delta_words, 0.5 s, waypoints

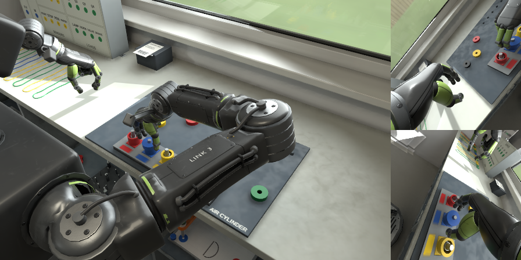R -152 635 703, 0 100 -1, -63 1 77, 58, tips 15 10 124, 24 83 125, 7 83 125, -10 40 66, -22 39 59. L -354 551 863, -1 100 -1, -84 -1 -54, 31, tips 15 -24 124, 24 -70 125, 6 -70 125, -10 -40 66, -21 -39 60. Base. Camera 709, -2 65 76, 100 2 0

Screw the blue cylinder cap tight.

R right 1 away 2 ccw 43 tipleft 1 open 1t500500500i500501500m500501500r500500500l500500500 L right 0 tipaway 0t500500500m500500500r500500499l500499499 B500500500
